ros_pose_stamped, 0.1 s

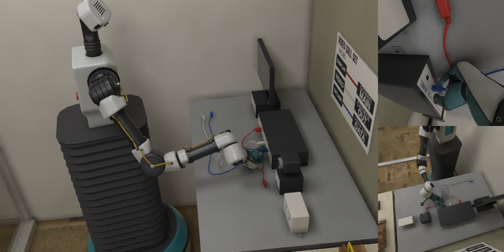R 612 -303 44, 80 60 -2, -8 7 -99, 13, tips 14 28 124, 15 67 125, 6 44 71, -10 41 64, -22 39 58. Base. Camera 99 -1639 1192, 13 81 -57, 97 -22 -10
pose: {position: {x: 0.6124, y: -0.3026, z: 0.0440}, orientation: {x: -0.620, y: 0.353, z: -0.281, w: 0.642}}
gripper: {position: 0.0130}
thumb: {thumb_x: 0.0144, thumb_y: 0.0276, thumb_z: 0.1241}
index: {index_x: 0.0150, index_y: 0.0669, index_z: 0.1248}
middle: {middle_x: 0.0064, middle_y: 0.0442, middle_z: 0.0712}
ring: {ring_x: -0.0099, ring_y: 0.0407, ring_z: 0.0642}
little: {little_x: -0.0216, little_y: 0.0389, little_z: 0.0581}
base: {forward: 0.0000, left: 0.0000, turn_left: 0.000}

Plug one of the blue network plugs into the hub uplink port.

pose: {position: {x: 0.6007, y: -0.3112, z: 0.0439}, orientation: {x: -0.623, y: 0.354, z: -0.280, w: 0.639}}
gripper: {position: 0.0147}
thumb: {thumb_x: 0.0145, thumb_y: 0.0274, thumb_z: 0.1242}
index: {index_x: 0.0140, index_y: 0.0699, index_z: 0.1258}
middle: {middle_x: 0.0063, middle_y: 0.0445, middle_z: 0.0725}
ring: {ring_x: -0.0099, ring_y: 0.0405, ring_z: 0.0656}
little: {little_x: -0.0208, little_y: 0.0389, little_z: 0.0596}
